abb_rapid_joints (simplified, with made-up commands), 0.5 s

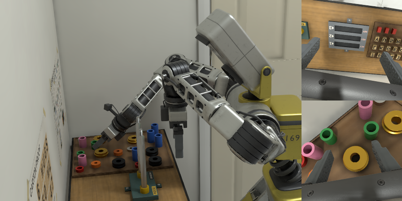R joints 103 45 -124 98 -135 60 97, 593 -296 69, 66 -29 -70, -40 -92 0, 70. L joints 146 59 -106 115 130 -107 58, 305 245 322, 0 0 -100, 0 100 0, 110. Torso joints 271. Base. Camera 363 1465 945, 1 -93 -37, -100 1 -5
T_ROB_R: MoveAbsJ [103.4,44.8,-123.9,98.0,-135.0,60.4,97.2], v10, fine, tool0;
T_ROB_R: g_MoveTo 70.3;
T_ROB_L: MoveAbsJ [145.8,59.0,-105.7,115.1,129.8,-107.4,58.4], v10, fine, tool0;
T_ROB_L: g_MoveTo 110.0;
Set_torso [271.5];
Set_base [0.0,0.0,0.0];

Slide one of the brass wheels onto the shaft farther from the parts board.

T_ROB_R: MoveAbsJ [97.7,43.0,-125.1,94.9,-140.4,57.7,102.1], v100, fine, tool0;
T_ROB_L: MoveAbsJ [145.7,59.0,-105.7,115.2,129.7,-107.3,58.4], v10, fine, tool0;
